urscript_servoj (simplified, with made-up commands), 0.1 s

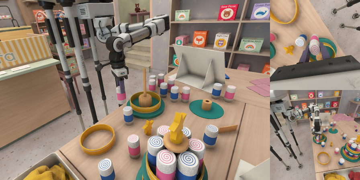R joints -30 98 94 129 87 82 17, 550 -210 929, 1 0 -100, -90 44 -1, 33. Torso joints 674. Base. Camera 1026 -643 1274, -58 66 -49, 77 63 -6
servoj([-0.5237, 1.7017, 1.6422, 2.2545, 1.5224, 1.4351, 0.3043])
rq_move(179)
set_torso([0.674])
set_base([0.000, 0.000, 0.0000])

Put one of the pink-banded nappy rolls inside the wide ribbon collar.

servoj([-0.5573, 1.7205, 1.6184, 2.2479, 1.4909, 1.4437, 0.1698])
rq_move(185)
